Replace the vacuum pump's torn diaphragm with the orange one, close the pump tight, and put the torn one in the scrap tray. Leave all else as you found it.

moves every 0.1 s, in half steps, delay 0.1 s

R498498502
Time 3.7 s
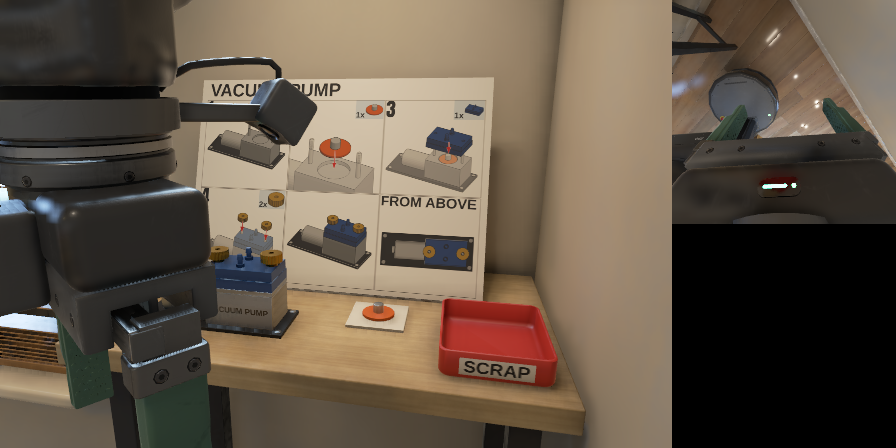C515 R476541301500600500565500424110e413418322

R499494510500504500500
R501488522500512500500
R502478545500528500500
R505466571500544500500
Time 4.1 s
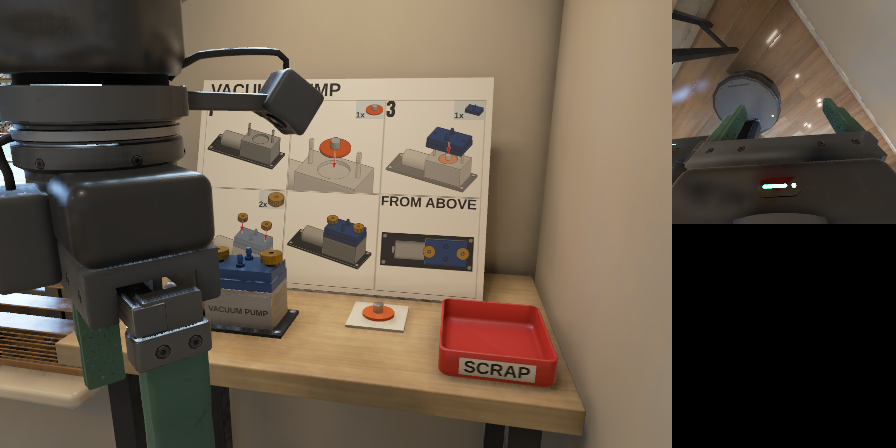C515 R476539306500600500556500417110e411417324

R508460592500562500500
R511458600500578500500
R510460606500592500500
R510466610500602500500
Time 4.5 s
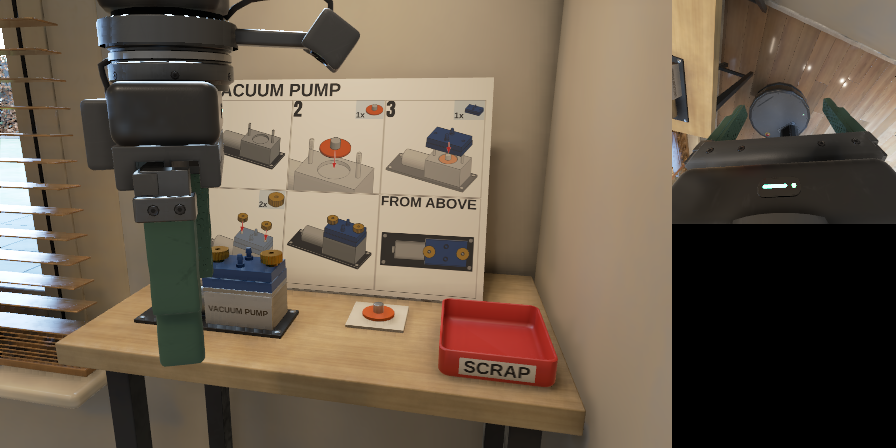C515 R478531324500600499512499401110e406416330

R510474610502608498500
R512480612502608498500
R512486612502608500500
R511492614502610500500
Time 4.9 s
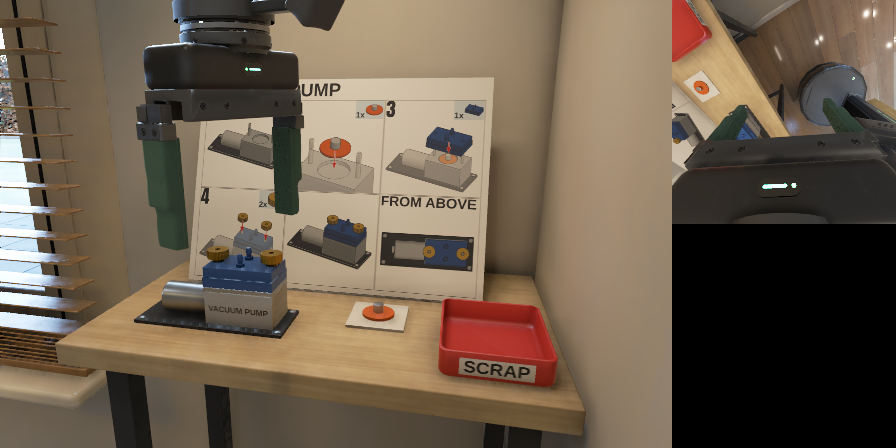C515 R481525349500600499436500423110e404415338

R511494614502604500500
R511494614502594500500
R512494608502580500500
R509494602500566500500
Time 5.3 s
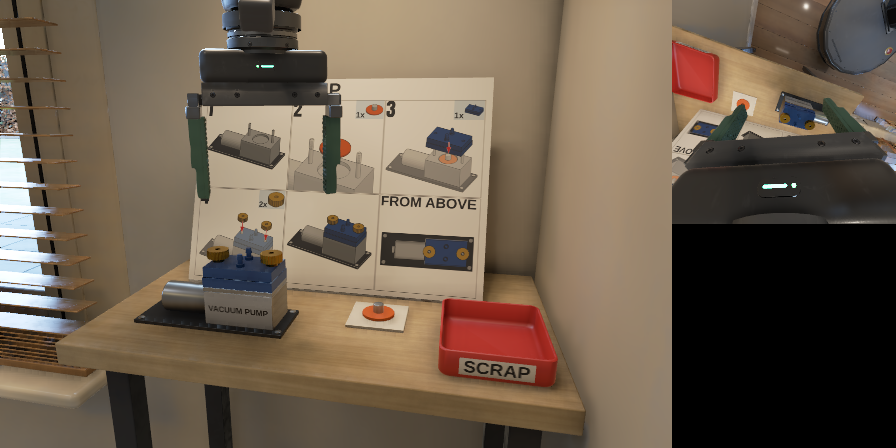C515 R484524374500600500401500488110e407418348

R506494579500546498500
R505496553502528498500
R503496527502516500500
hold
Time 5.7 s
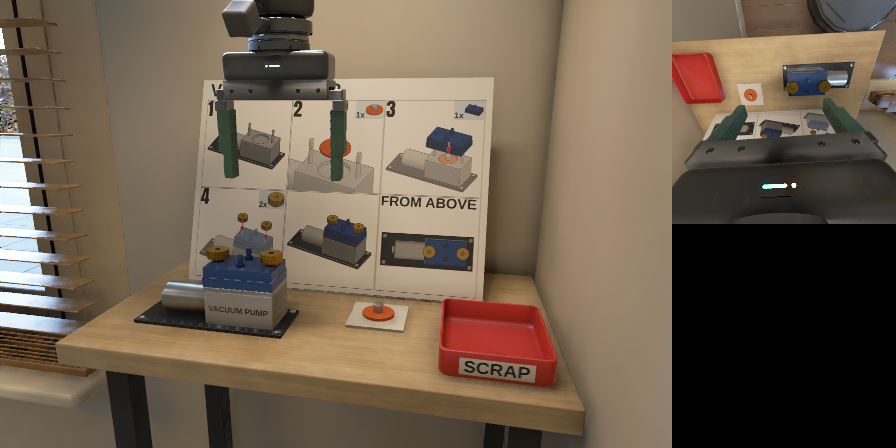C515 R485523390500600500402500521110e410422357

hold
hold
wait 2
R496498498
hold
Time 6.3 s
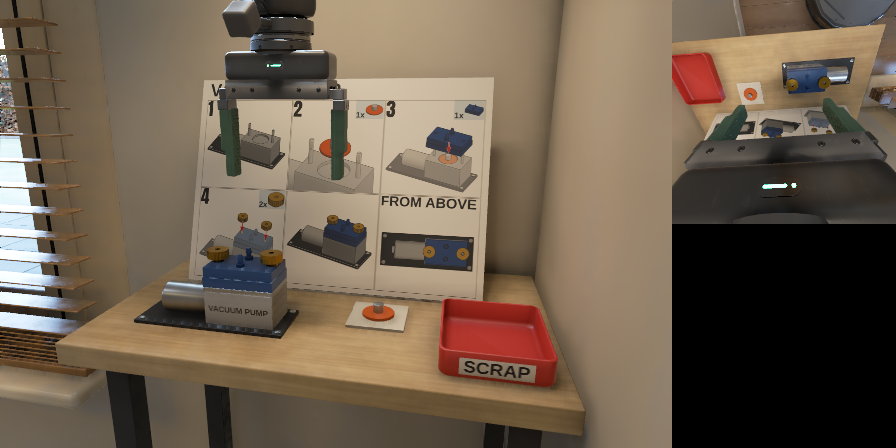C515 R485523390500600500402500521110e410422357

hold
R498502500500500500460
R494514499500502500460
R488534500500506500460
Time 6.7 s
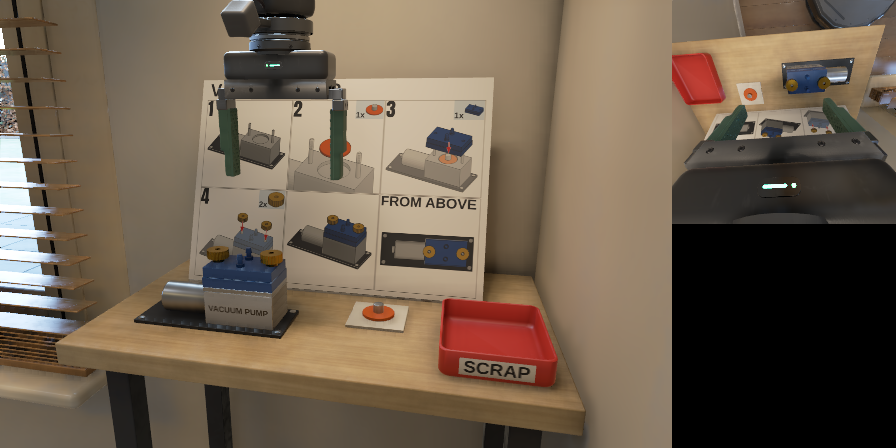C515 R485524390500600500402500521110e410422357

R480564499500514500460
R476586501500518500460
R482582500500516498466
R492564499500512498500
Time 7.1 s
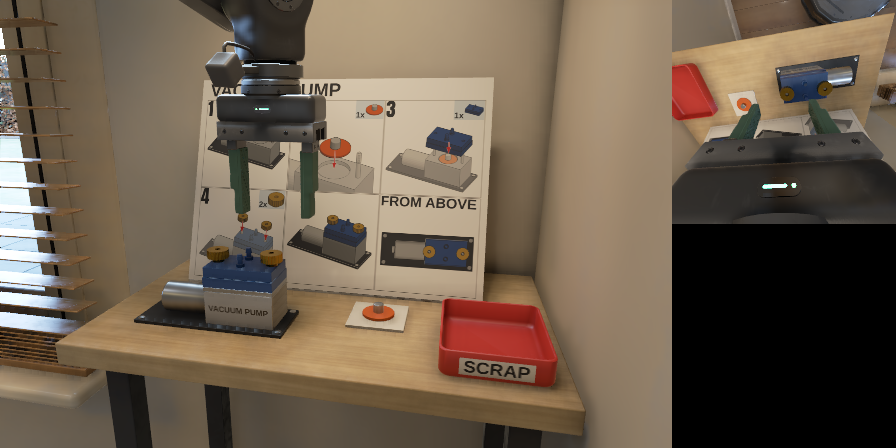C515 R481539390499600500405500531049e414425361

R496544499
R498530500
R498514500
hold
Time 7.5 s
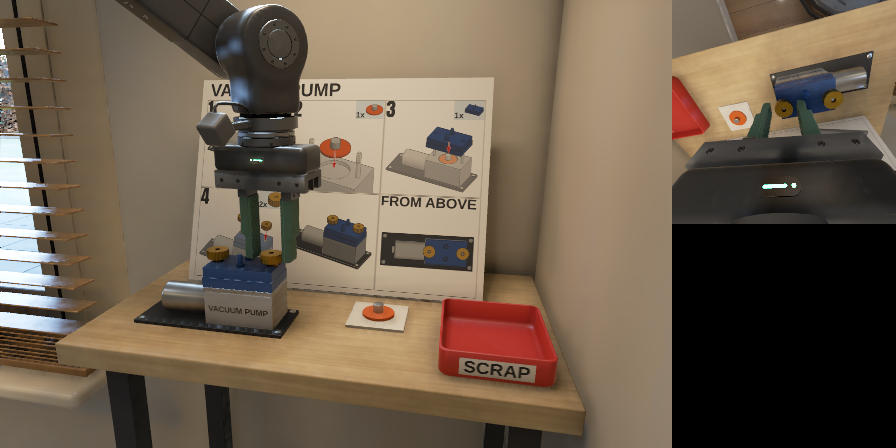C515 R481548390500600500406500535036e417428363

hold
R498498500500500500464
hold
hold
hold
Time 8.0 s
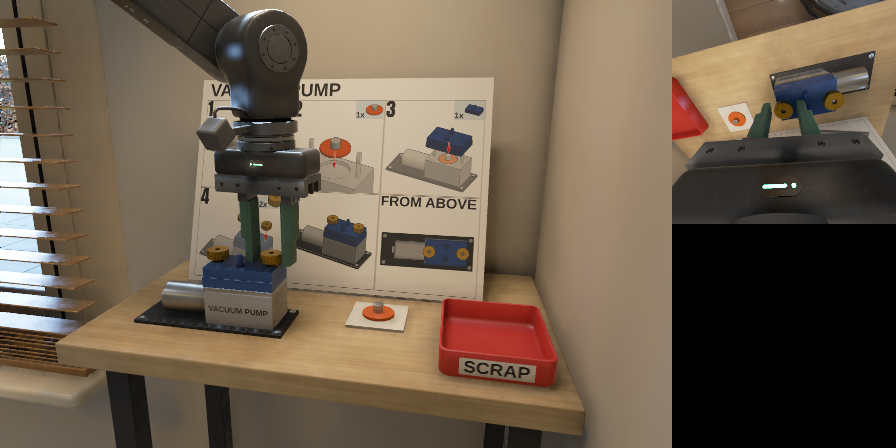C515 R481548390500600500406500535036e417428363

hold
hold
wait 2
R498498500500466500500
R498498500500428500500
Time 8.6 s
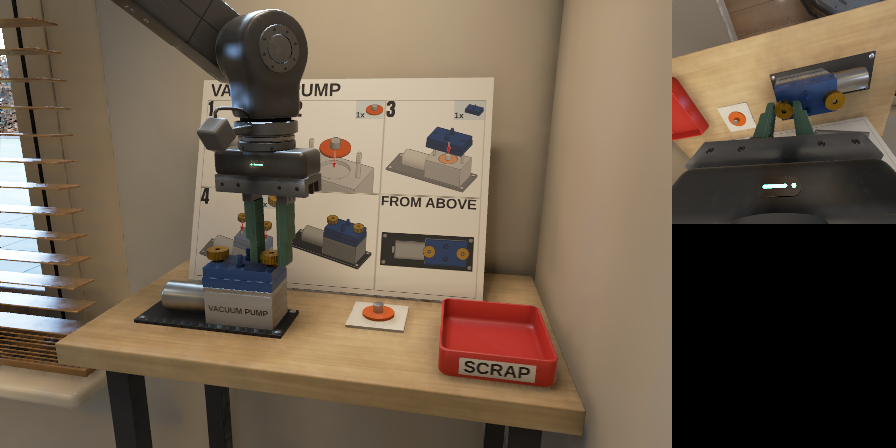C515 R481548390500600500405500531024e417428363

R498498500500402500500
R498498500500390500500
R498498500500384500500
R498498500500382500500
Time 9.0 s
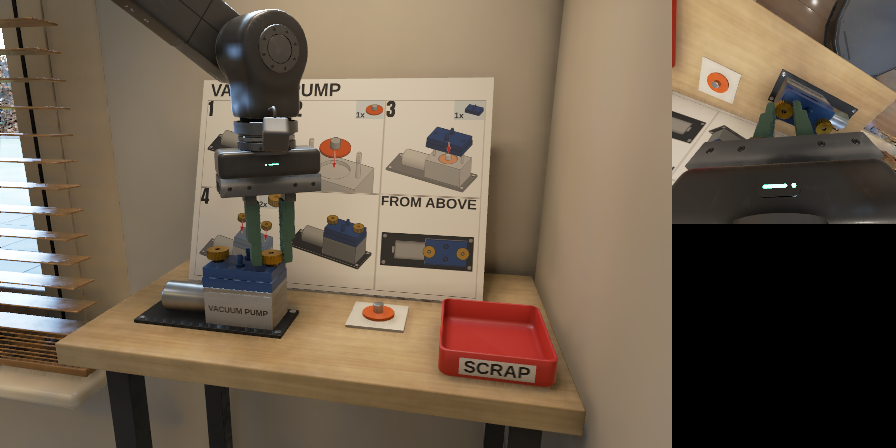C515 R481548390500600500410500457024e417428363

R498498500500382500500
R498498500500382500500
R498498500500384500500
R498498500500384500500
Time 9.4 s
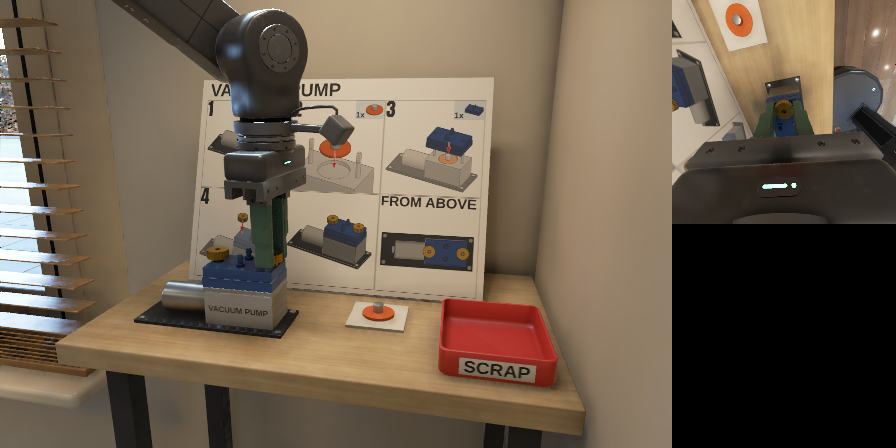C515 R481548390500600500488500401024e417428363

R498498500500382500500
R498498500500382500500
R498498500500382500500
R498498500500382500500
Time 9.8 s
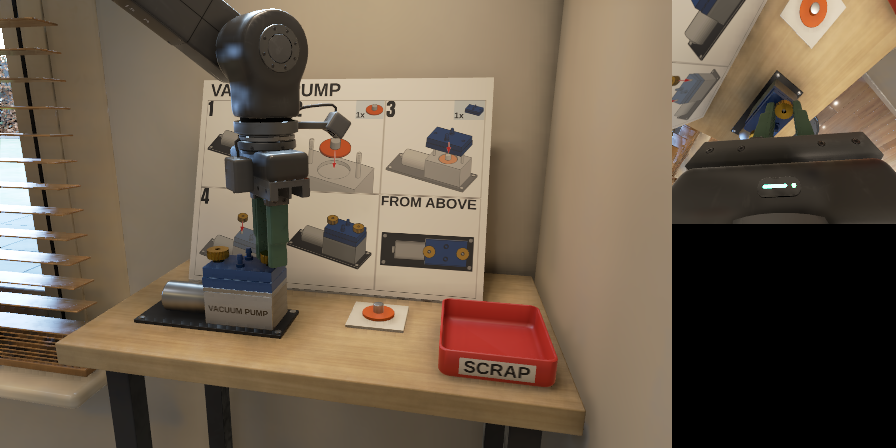C515 R481548390500600500570500429024e417428363

R498498500500382500500
R498498500500384500500
R498498500500384500500
R498498500500382500500
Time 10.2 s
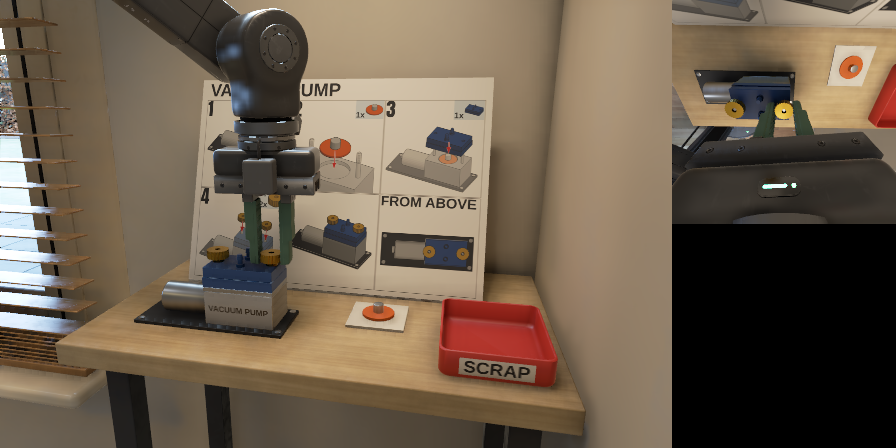C515 R481548390500600500600500499024e417428363

R498498500500382500500
R498498500500382500500
R498498500500382500500
R498498500500386500500
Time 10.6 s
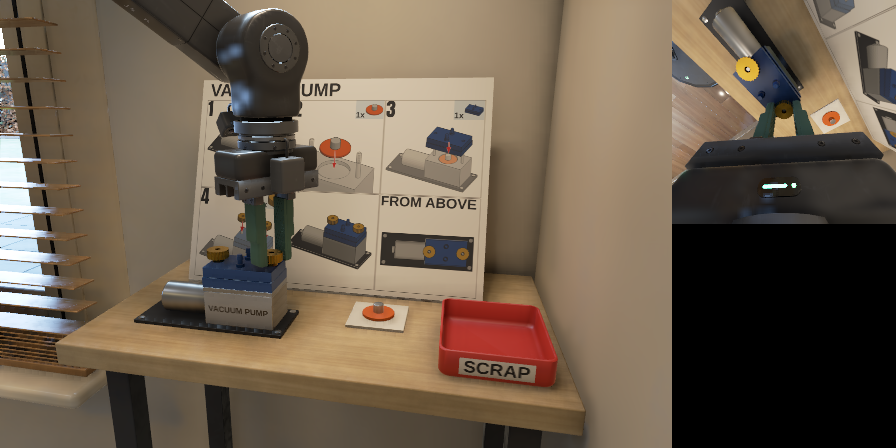C515 R481548390500600500553500585024e417428363

R498498500500398500500
R498498500500416500510
R498498500500450500508
hold
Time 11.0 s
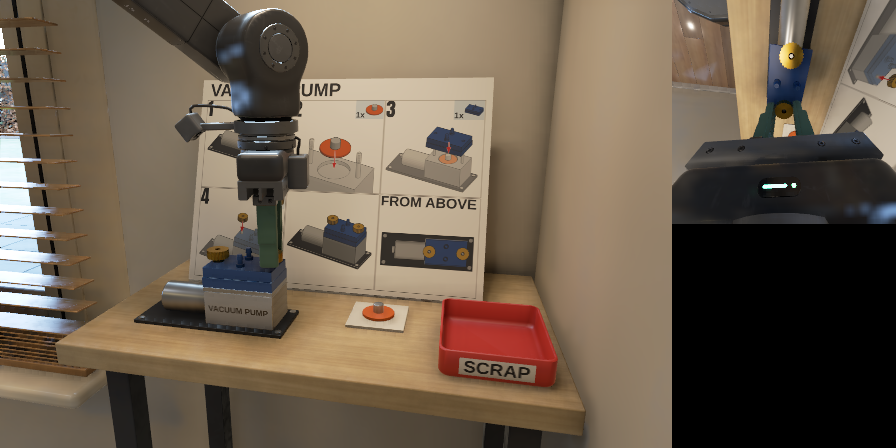C515 R481548390500600500495500600024e417428363

R498500500500498500500
hold
hold
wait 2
R498498498500536500500
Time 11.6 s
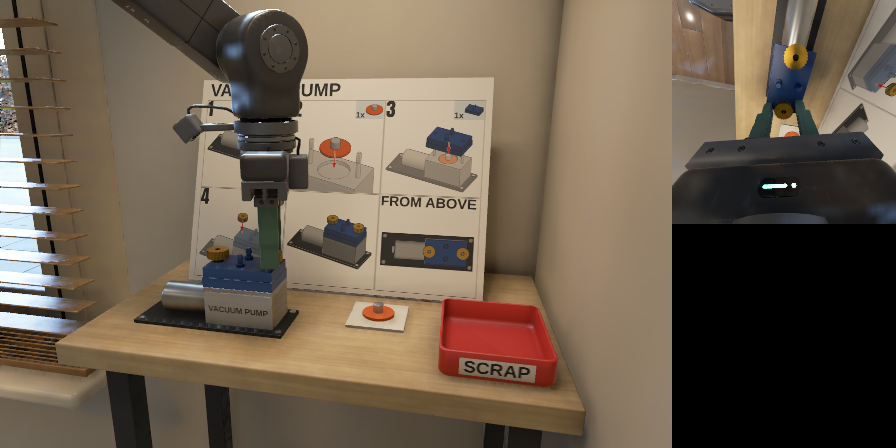C515 R481548390500600500494500600032e417428363

R498498498500574500500
R498498500500596500500
R498498500500610500500
R498498500500616500500
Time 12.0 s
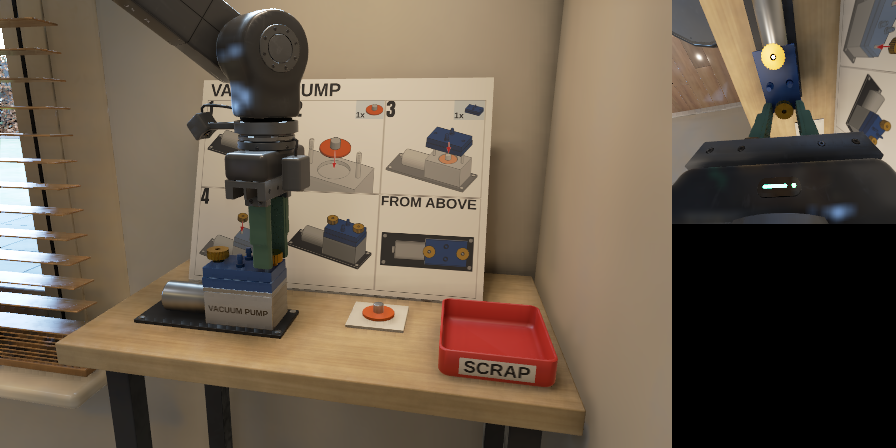C515 R481548390500600500540500591032e417428363

R498498500500616500500
R498498500500618500500
R498500498500618500500
R498500498500616500500
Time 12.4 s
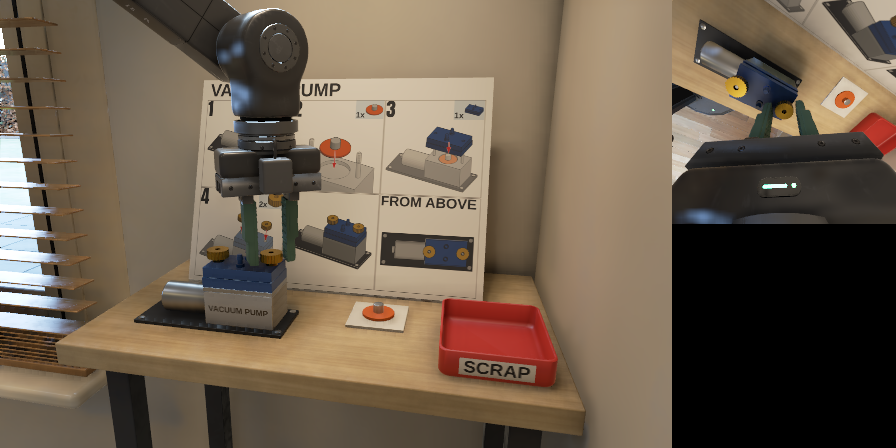C515 R481548390500600500599500515032e417428363

R498498500500616500500
R498498500500618500500
R498498500500618500500
R500498500500618500500
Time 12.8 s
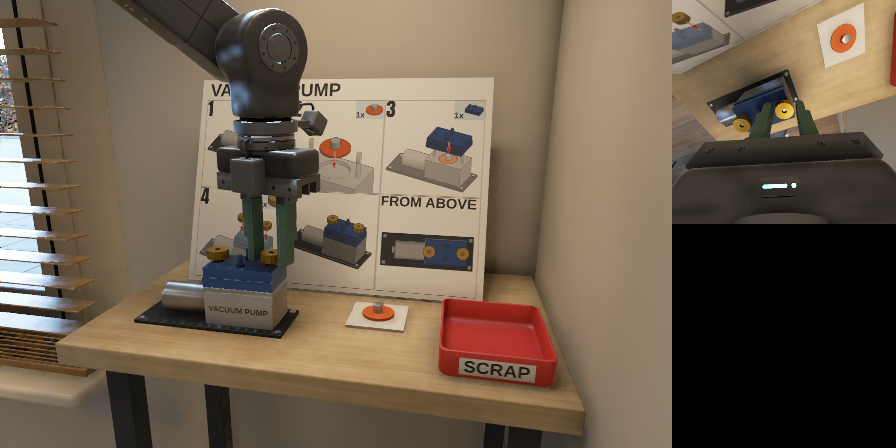C515 R480548390500600500573500432032e417428363

R500498500500618500500
R498500498500616500500
R498500498500616500500
R498498500500618500500
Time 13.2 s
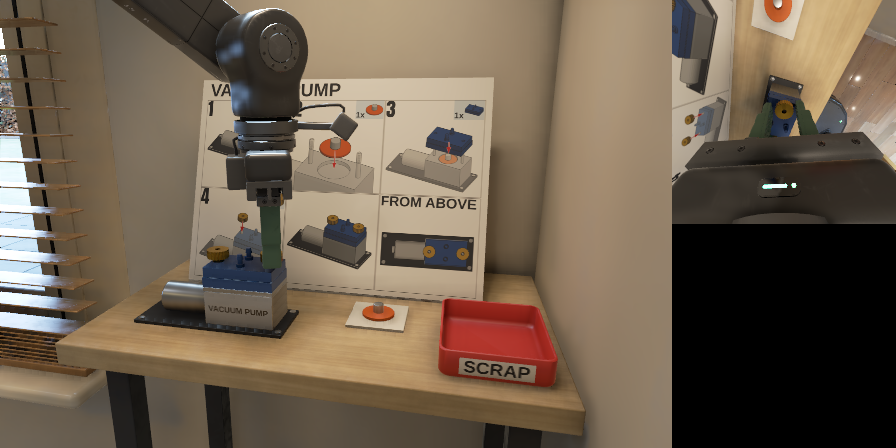C515 R481548390500600500504500400032e417428363

R498498500500618500500
R498498500500616500500
R498498500500616500500
R498500500500618500500
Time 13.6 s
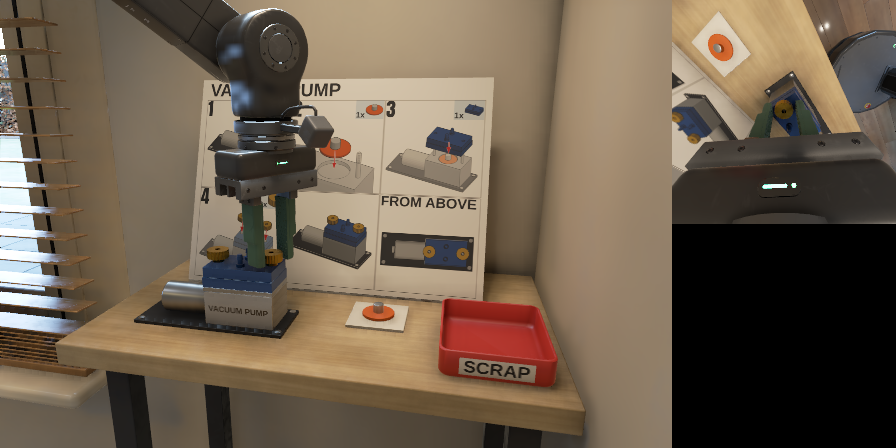C515 R481548390500600500418500443032e417428363

R498500498500616498500
R498498498500604498500
R498498500500584500468
R498498500500548500500
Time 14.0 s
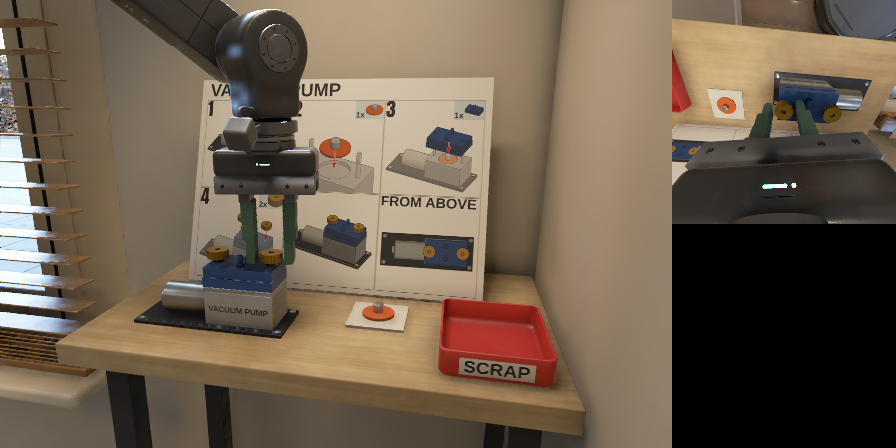C515 R481548390500600500401500514032e417428363

R498498500500516500500
R498498500
hold
hold
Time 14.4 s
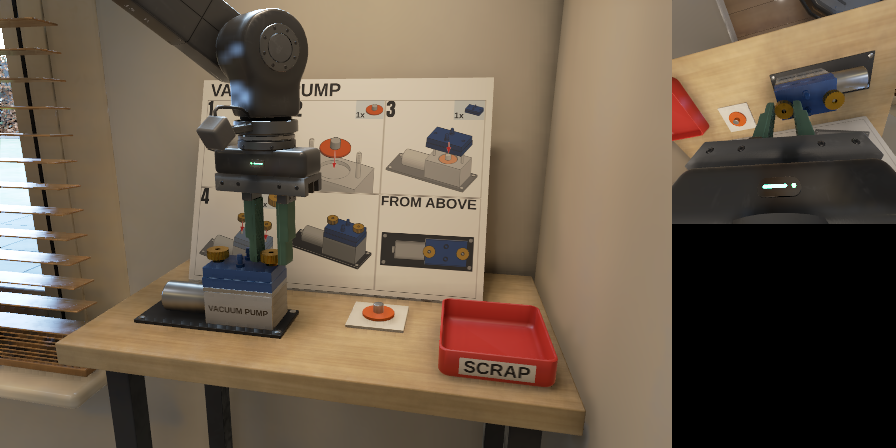C515 R481548390500600500406500535025e417428363

hold
hold
R498500500500464500500
R498500500500426500500
R498500500500404500500
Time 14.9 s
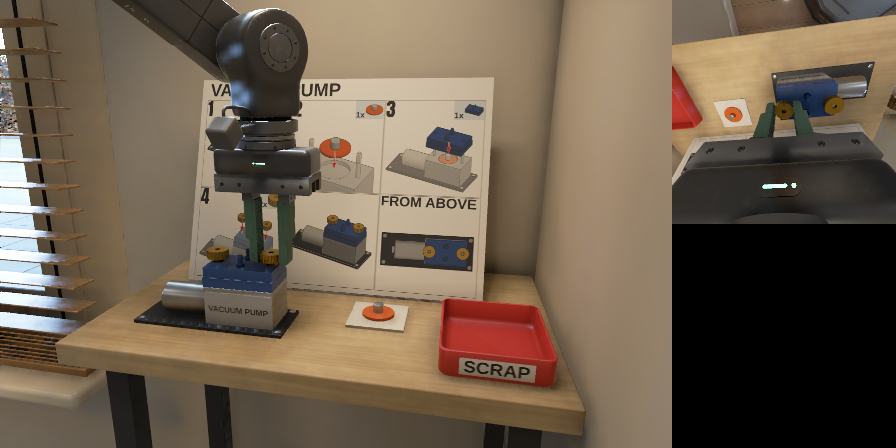C515 R481548390500600500401500516025e417428363

R498500500500390500500
R498500500500384500500
R498500500500382500500
R498500500500382500500
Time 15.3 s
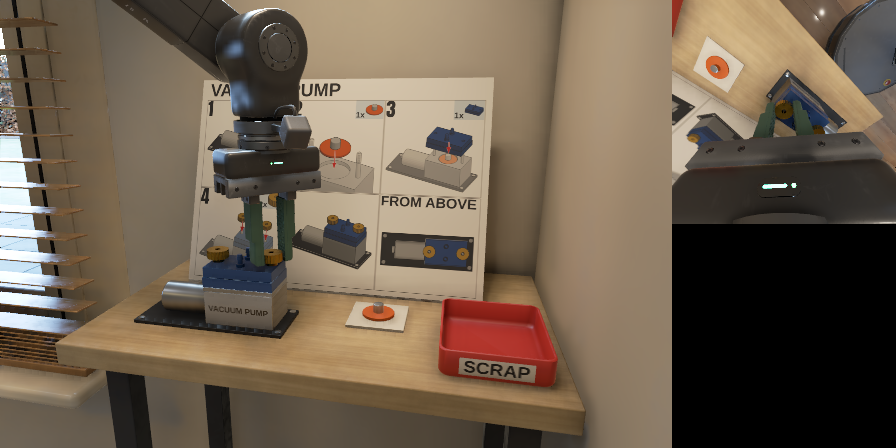C515 R481548390500600500422500438025e417428363

R498500500500384500500
R498500500500384500500
R498500500500382500500
R498500500500382500500
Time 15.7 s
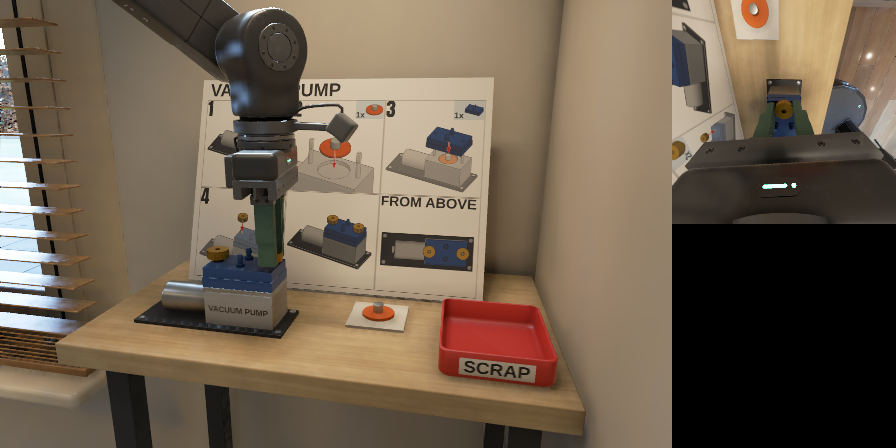C515 R481548390500600500511500401025e417428363

R498500500500382500500
R498500500500382500500
R498500500500382500500
R498500500500384500500
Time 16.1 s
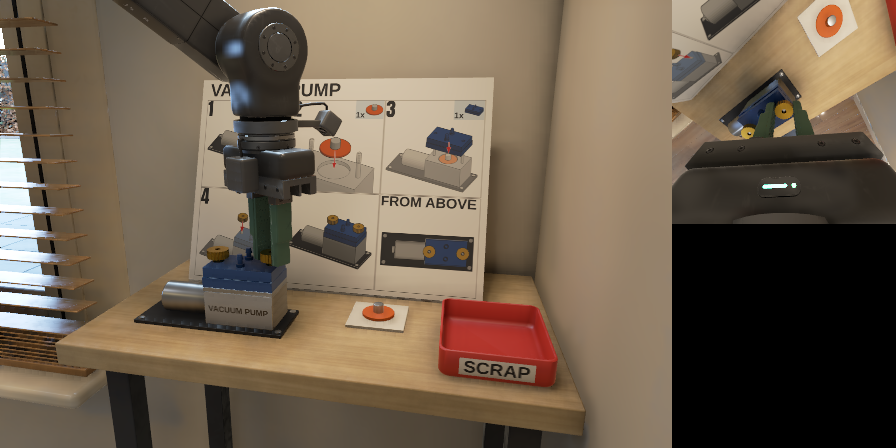C515 R481548390500600500585500447025e417428363

R498500500500384500500
R498500500500382500500
R498500500500382500500
R498500500500382500500
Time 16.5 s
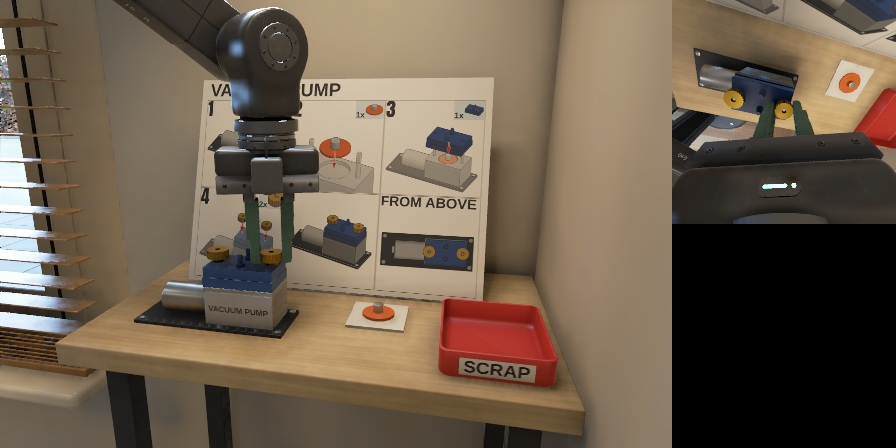C515 R481548390500600500595500533025e417428363

R498500500500382500500
R498500500500382500500
R498500500500386500500
R498500500500398500500
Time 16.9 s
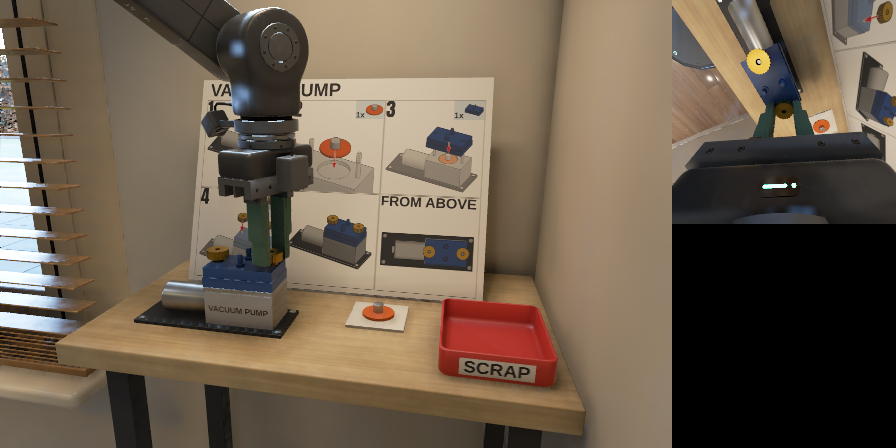C515 R481548390500600500544500590025e417428363

R498500500500416498510
R498500500500450498507
hold
R498498500500498500500
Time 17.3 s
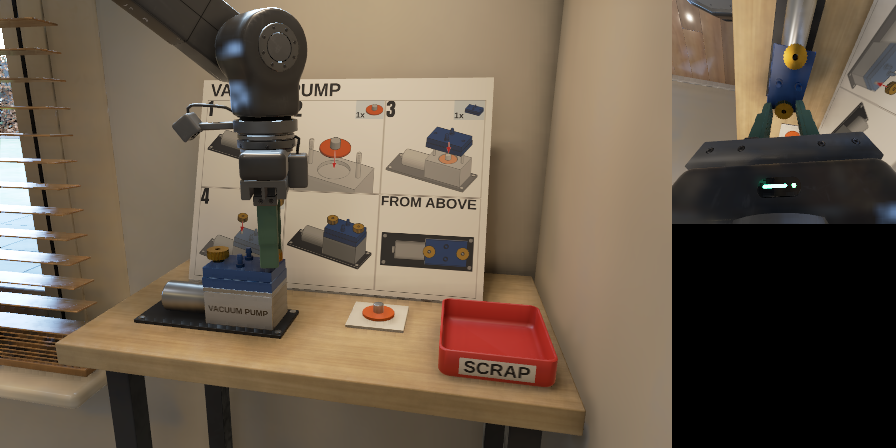C515 R481548390500600500494500600035e417428363

hold
hold
hold
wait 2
R498500498500536500500
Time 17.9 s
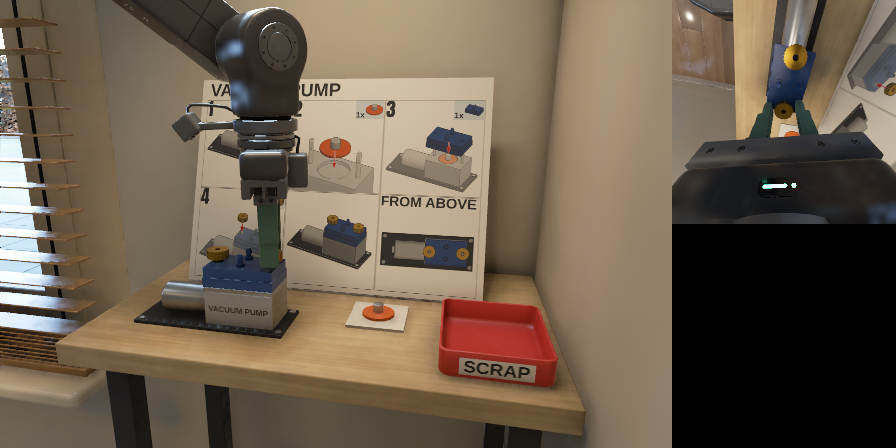C515 R481548390500600500494500600032e417428363

R498500498500574500500
R498498500500596500500
R498498500500610500500
R498498500500616500500
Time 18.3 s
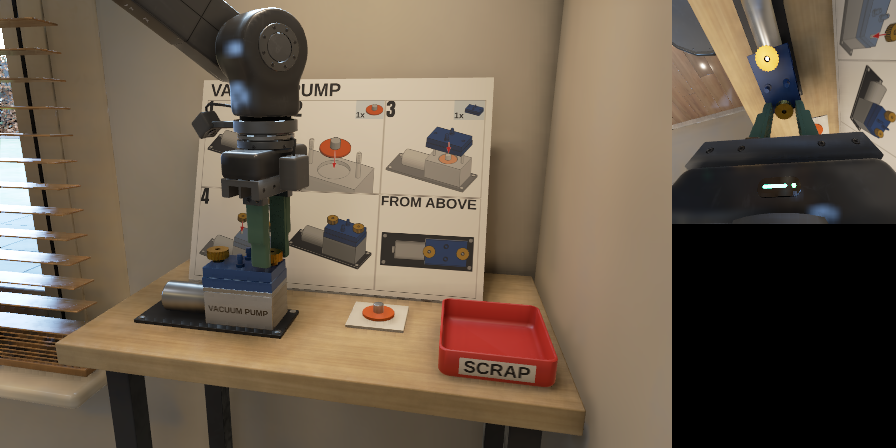C515 R481548390500600500550500587032e417428363

R500500500500616500500
R500500500500618500500
R498498498500618500500
R498498498500616500500
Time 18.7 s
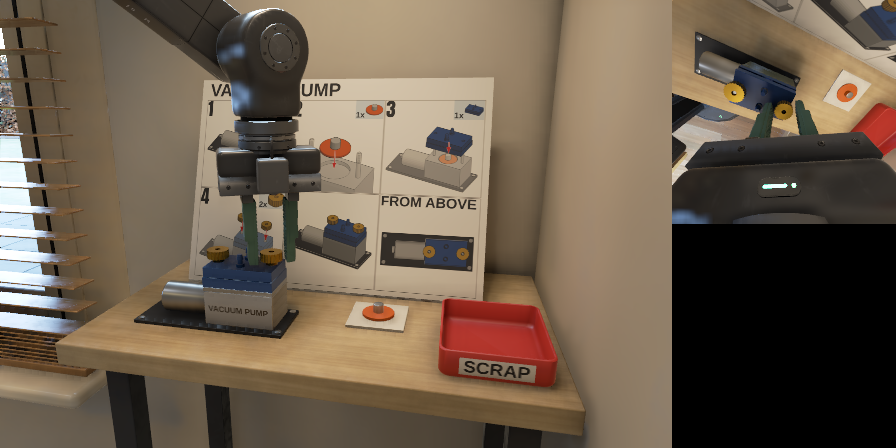C515 R481548390500600500600500504032e417428363

R498498500500616500500
R498500500500618500500
R498498500500618500500
R498498500500618500500
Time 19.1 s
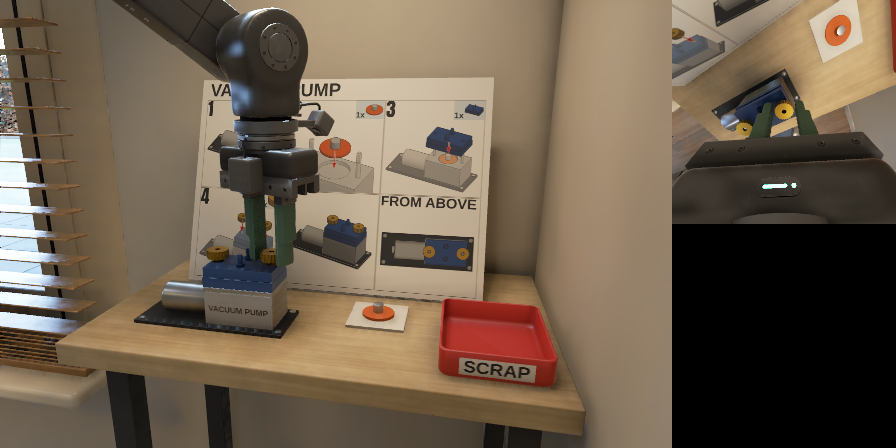C515 R481548390500600500573500432032e417428363

R498498500500618500500
R498500498500616500500
R498500498500616500500
R498498500500618500500
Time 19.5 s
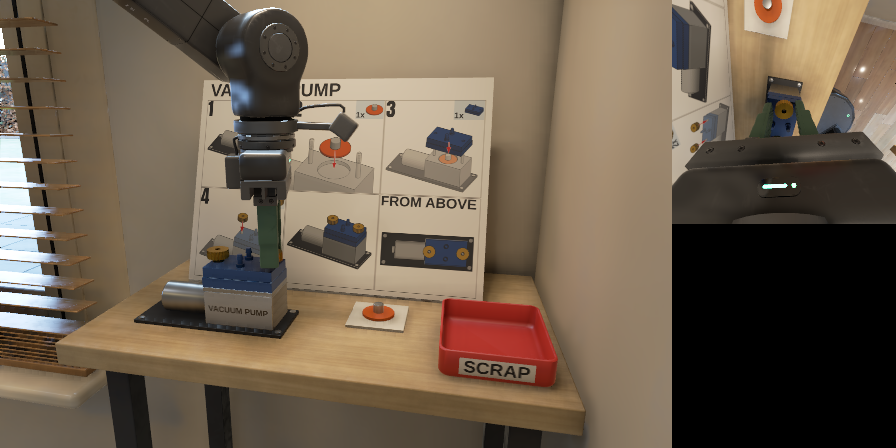C515 R481548390500600500493500400032e417428363

R498498500500618500500
R498498500500616500500
R498498500500616500500
R500498500500618498500
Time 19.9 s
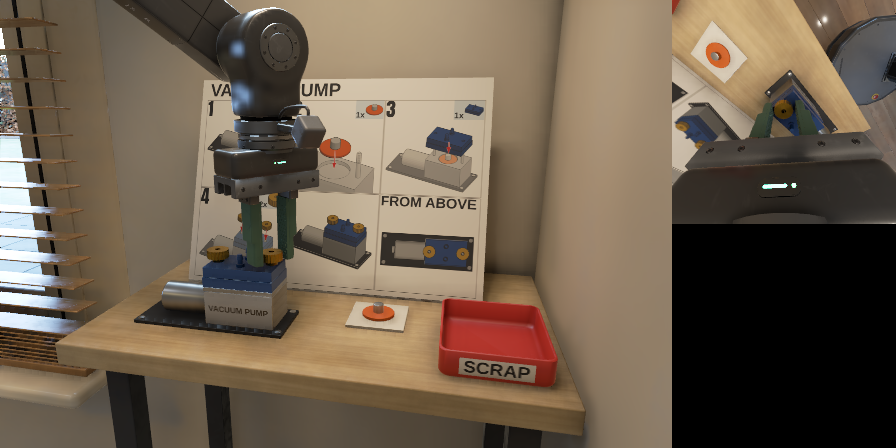C515 R480548390499600500412499453032e417428363

R500500500500616498500
R498500498500602500500
R498498498500584500468
R498498500500550500500
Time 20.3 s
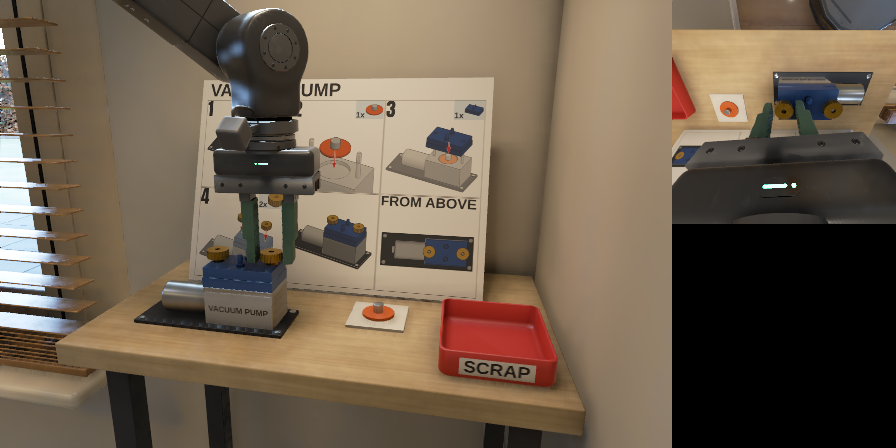C515 R481548390500600500402500521032e417428363

hold
hold
hold
hold
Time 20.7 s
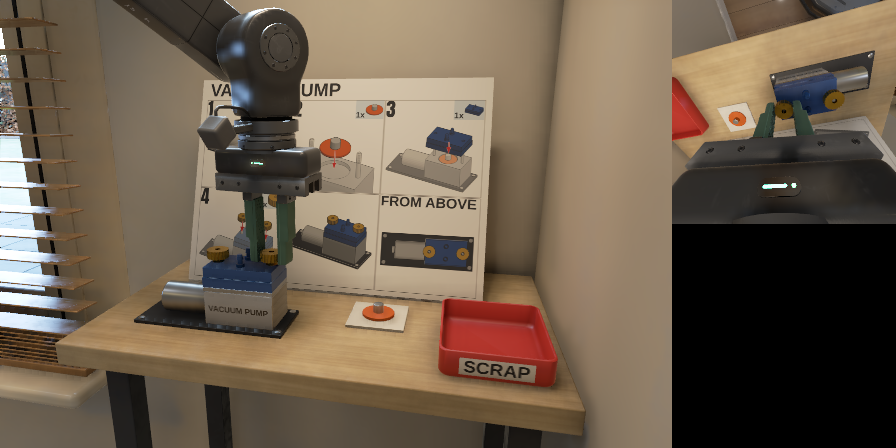C515 R481548390500600500406500535025e417428363

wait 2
R498498500500466500500
R498498500500428500500
R498498500500402500500
R498498500500390500500
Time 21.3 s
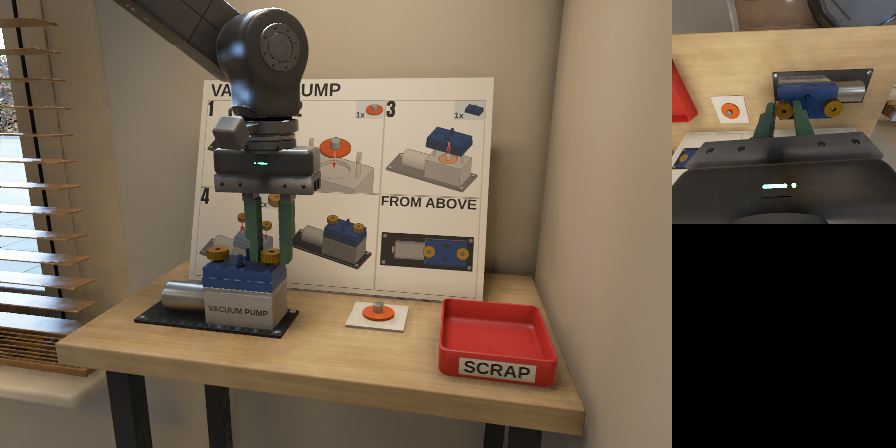C515 R481548390500600500400500499025e417428363

R498498500500384500500
R498498500500382500500
R498498500500382500500
R498498500500382500500
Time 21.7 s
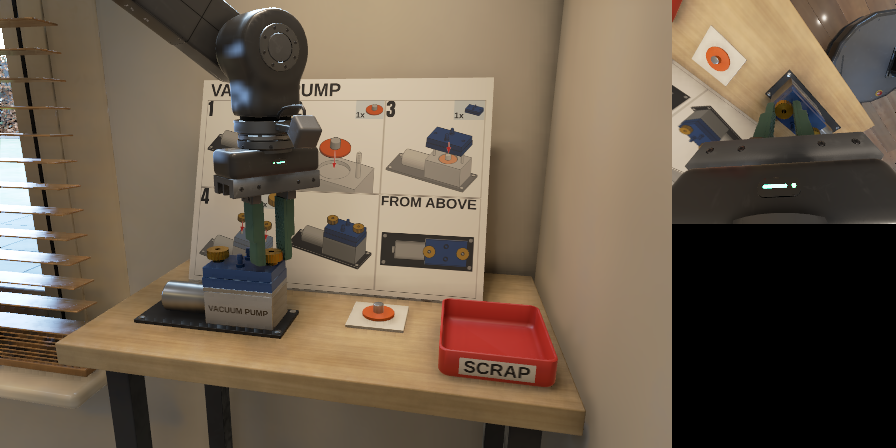C515 R481548390500600500437500422025e417428363

R498498500500382500500
R498498500500384500500
R498498500500384500500
R498498500500382500500
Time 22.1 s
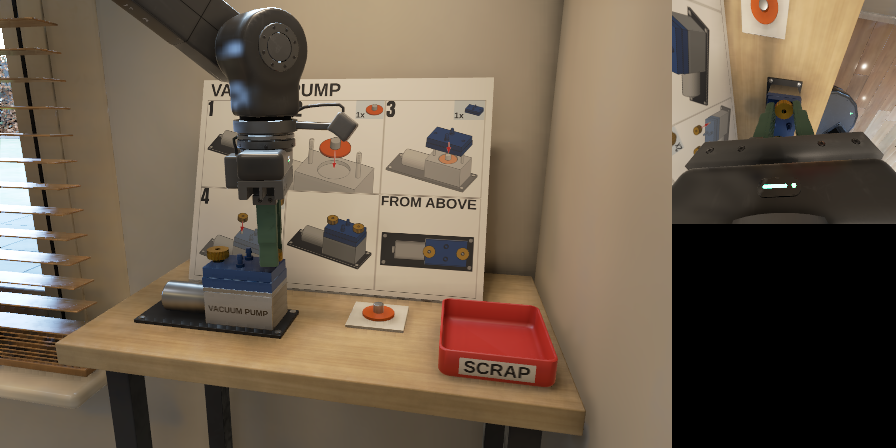C515 R481548390500600500522500402025e417428363

R498498500500382500500
R498498500500382500500
R498498500500382500500
R498498500500384500500
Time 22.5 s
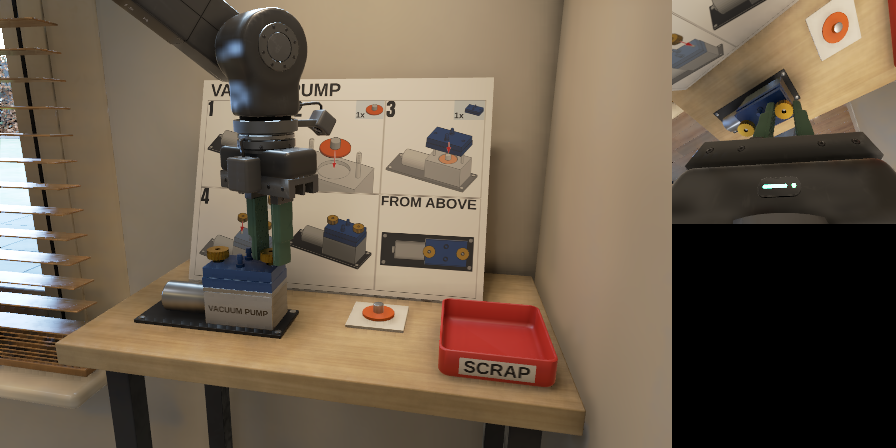C515 R481548390500600500590500457025e417428363

R498498500500384500500
R498498500500382500500
R498498500500382500500
R498498500500382500500
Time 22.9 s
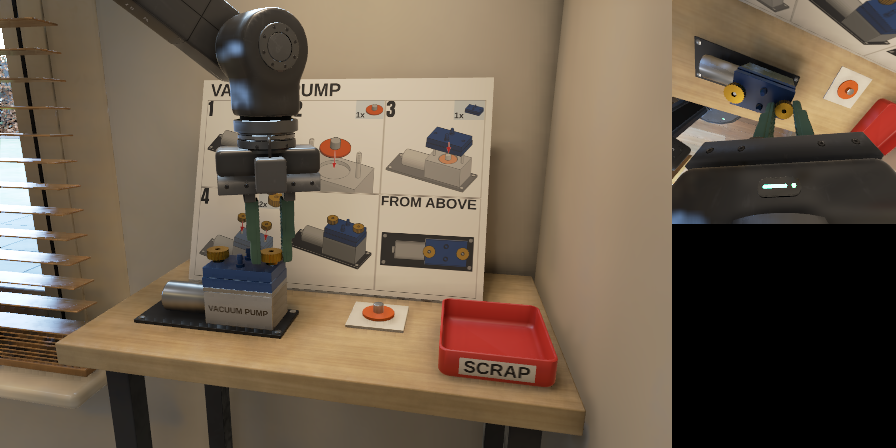C515 R481548390500600500590500543025e417428363

R498498500500382500500
R498498500500386500500
R498498500500398500500
R498498500500416500510
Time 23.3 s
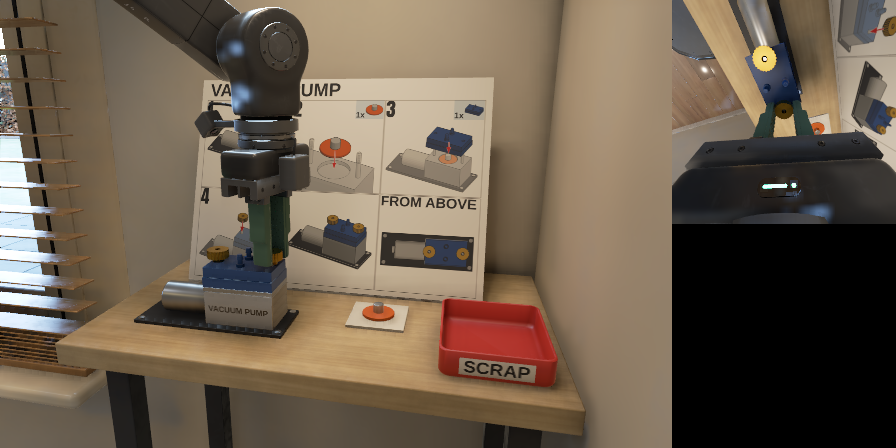C515 R481548390500600500525500597025e417428363

R498498500500450500507
hold
hold
hold
